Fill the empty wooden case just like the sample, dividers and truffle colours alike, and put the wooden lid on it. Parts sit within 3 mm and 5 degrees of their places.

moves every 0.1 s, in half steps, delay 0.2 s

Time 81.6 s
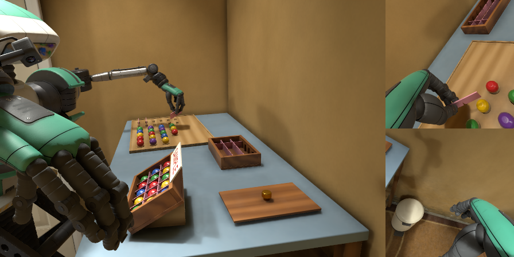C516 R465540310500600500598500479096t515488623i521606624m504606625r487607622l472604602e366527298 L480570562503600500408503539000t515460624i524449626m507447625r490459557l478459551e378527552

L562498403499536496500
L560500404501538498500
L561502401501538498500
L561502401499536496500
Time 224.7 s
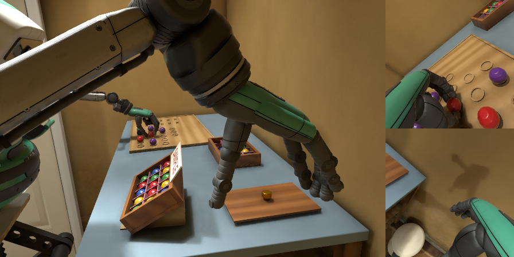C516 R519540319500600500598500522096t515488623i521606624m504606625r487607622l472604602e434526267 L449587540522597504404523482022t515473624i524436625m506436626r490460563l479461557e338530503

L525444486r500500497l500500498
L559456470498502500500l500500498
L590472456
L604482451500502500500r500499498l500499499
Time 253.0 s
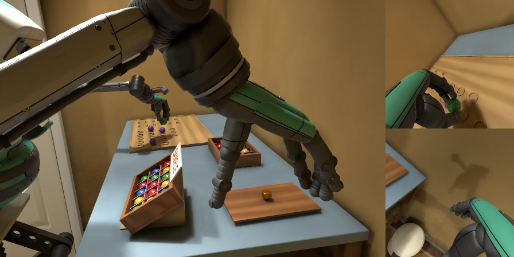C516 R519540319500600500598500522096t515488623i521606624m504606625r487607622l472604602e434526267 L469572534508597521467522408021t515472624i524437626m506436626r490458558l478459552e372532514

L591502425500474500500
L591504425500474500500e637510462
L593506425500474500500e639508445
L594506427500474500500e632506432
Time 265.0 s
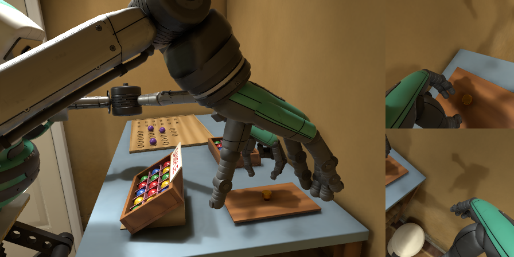C516 R519540319500600500598500522096t515488623i521606624m504606625r487607622l472604602e434526267 L540578401501600500404501529038t515479624i524427626m506426626r490460566l479461559e447536458

L500504492500500500500
hold
hold
L499510502
L499522502
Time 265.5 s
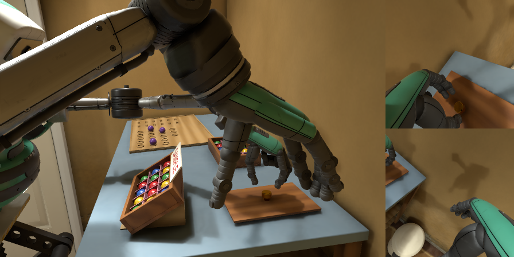C516 R519540319500600500598500522096t515488623i521606624m504606625r487607622l472604602e434526267 L540579399500600500404500529038t515479624i524427626m506426626r490460566l479461559e448537455

L499532502
L499532502
L498528500
L500522500
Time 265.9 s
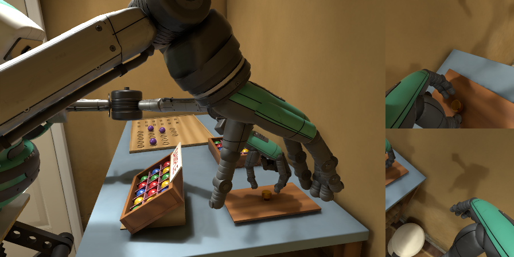C516 R519540319500600500598500522096t515488623i521606624m504606625r487607622l472604602e434526267 L540584399500600500404500529038t515479624i524427626m506426626r490460566l479461559e447540456

L500512500
hold
hold
hold
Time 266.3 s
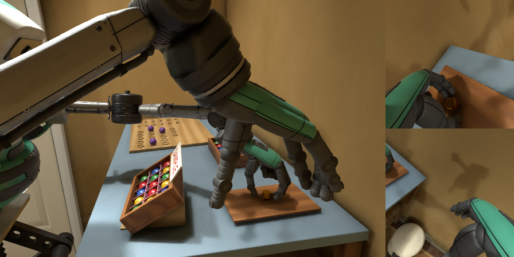C516 R519540319500600500598500522096t515488623i521606624m504606625r487607622l472604602e434526267 L540588399500600500404500529038t515479624i524427626m506426626r490460566l479461559e447541456

Lt500495500i500506500m500507499
Lt500489500i500512500m500512499
Lt500488500i500512500m500513500
Lt500497499i499502499m500501499
Lt501494498i499502499m500501499r500500498l500500499
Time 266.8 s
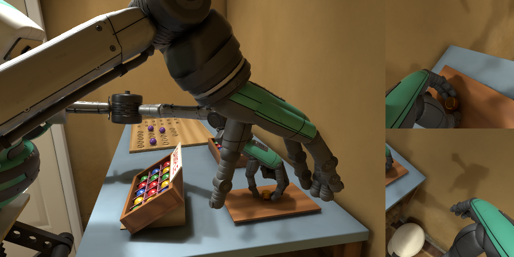C516 R519540319500600500598500522096t515488623i521606624m504606625r487607622l472604602e434526267 L540588399500600500404500529020t515471625i524436626m506436626r490460566l479461559e447541456

Lt501487495i498505497m500504496r500500497l500500497
Lt501486496m500506498
Lt501491498m500504499r500500497l501499497
L500490500t501490498i499506499m500505499r500500497l501499498
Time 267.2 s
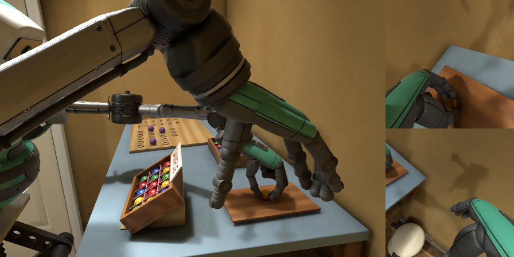C516 R519540319500600500598500522096t515488623i521606624m504606625r487607622l472604602e434526267 L540588399500600500404500529017t515468623i523437625m506436624r490460564l479461557e447541456

L500476500l501499498
L500460500500498500500t501489497i500507499m500506498r500500497l500500498
L498446500500494500500e502470501
L496438509500486500500t501486496i499508498m500507498r500499497l500500498e502464508
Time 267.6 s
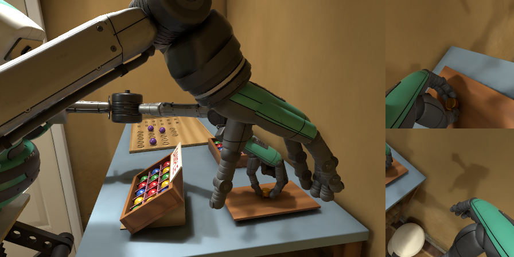C516 R519541319500600500598500522096t515488623i521606624m504606625r487607622l472604602e434526267 L540585399500600500404500529017t515468624i523437625m506437625r490460561l479460554e447540456

L495436524500476500500t501484495i498509497m500508497r500499497l500499498e499464515
L493444541500468500500t502482494i498510497m499509497
L489460560500464500500r500499498l500499499
L489478575500460500500l500499499
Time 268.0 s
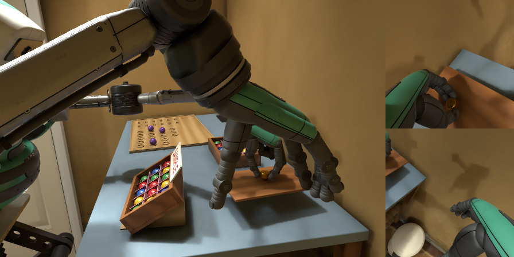C516 R519540319500600500598500522096t515488623i521606624m504606625r487607622l472604602e434526267 L539572405500600500401500511016t515468624i524438625m506438625r490459557l478459552e447533459

L488488579500460502500r500499499
L488490579500462502500
L488492579500462500500e484490539
L488492579500460500500e485488534
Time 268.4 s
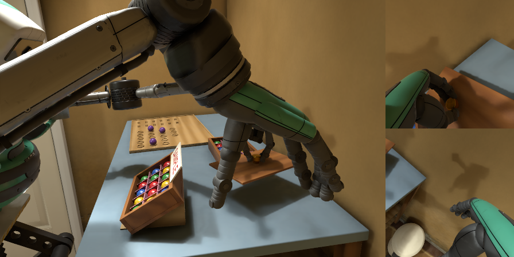C516 R519540319500600500598500522096t515488623i521606624m504606625r487607622l472604602e434526267 L537570419500600500401500487015t515468624i524438625m505438625r490458556l478458551e444532467

L488494579500460502500e485490530
L488496579500462502500
L488498579500462502500
L488498579500462500500
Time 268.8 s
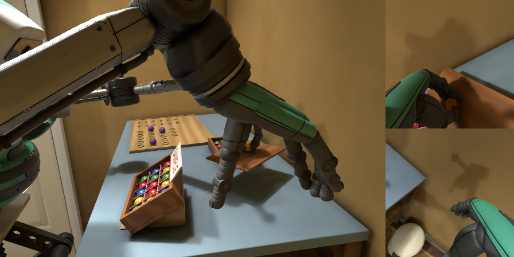C516 R519540319500600500598500522096t515488623i521606624m504606625r487607622l472604602e434526267 L534569435500600500408500460015t515468624i524438625m505438625r490458556l478458551e441530474

L488500579500460500500
L488500579500460502500
L488502579500462502500e493494514
L489504576500462502500e493494512
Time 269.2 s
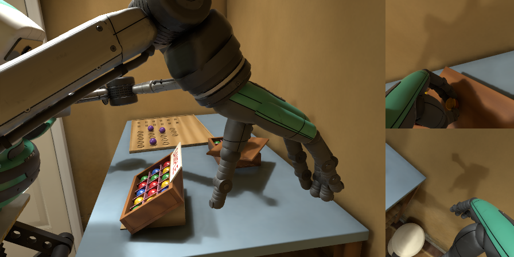C516 R519540319500600500598500522096t515488623i521606624m504606625r487607622l472604602e434526267 L532569453500600499425500434015t515468624i524438625m505438625r490458556l478458551e438530479

L488504579500462500500e491498514
L488506579500460500500e491502512
L488508579502460500500e494502510
L489508575502462501500e499502502
